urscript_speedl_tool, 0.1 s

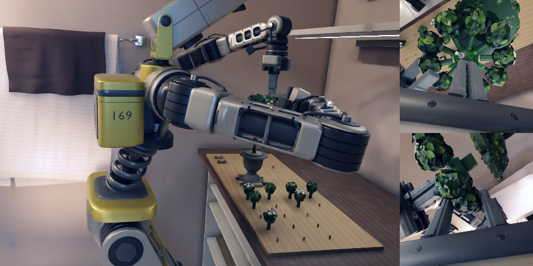R 232 161 1037, -41 7 91, -30 93 -20, 44. L 242 133 1101, 0 100 -1, 50 0 87, 4. Base. Camera 1255, 1 25 97, 100 -6 0

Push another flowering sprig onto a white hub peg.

speedl(in_tool([0.000, 0.000, 0.000, 0.00, 0.00, 0.00]), a=5) # right
rq_move(142) # right
speedl(in_tool([0.000, 0.000, 0.000, 0.00, 0.00, 0.00]), a=5) # left
rq_move(255) # left
set_base([0.000, 0.000, 0.00])
